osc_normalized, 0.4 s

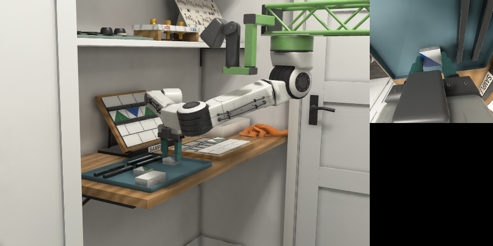R 757 99 32, 0 0 -100, 100 8 0, 48. Base. Camera -282 1457 438, 58 -80 -16, -81 -58 1

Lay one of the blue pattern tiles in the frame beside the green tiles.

[0.006, -0.069, 0.163, -0.007, 0.010, -0.231, 0.19, 0.000, 0.000, 0.000]
